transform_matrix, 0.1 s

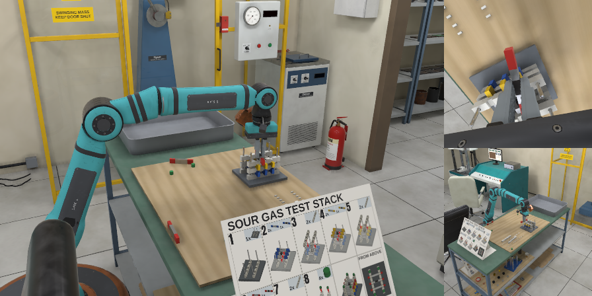R 636 514 137, 0 0 -100, -82 -57 0, 9. Base. Camera 1065 -829 758, -37 84 -39, 92 40 1
matrix: 0.571 -0.821 -0.002 0.636 -0.821 -0.571 -0.005 0.514 0.003 0.004 -1.000 0.137; gripper: 0.009
base: 0.000 0.000 0.000

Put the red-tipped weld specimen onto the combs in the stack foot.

matrix: 0.717 -0.697 -0.001 0.621 -0.697 -0.717 -0.006 0.567 0.003 0.005 -1.000 0.136; gripper: 0.000
